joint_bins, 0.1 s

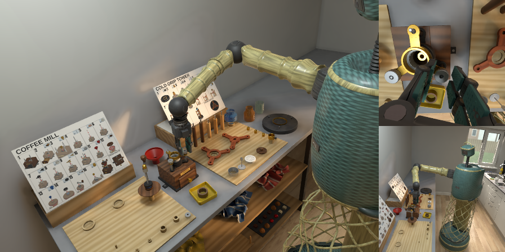R joints 101 56 70 111 -89 -78 120, 696 -280 171, 0 -1 -100, -91 -41 0, 31. Torso joints 710. Base. Camera 585 813 968, 6 -85 -52, -99 0 -11

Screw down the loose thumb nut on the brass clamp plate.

127 128 130 128 126 128 90 72 128 128 128 128
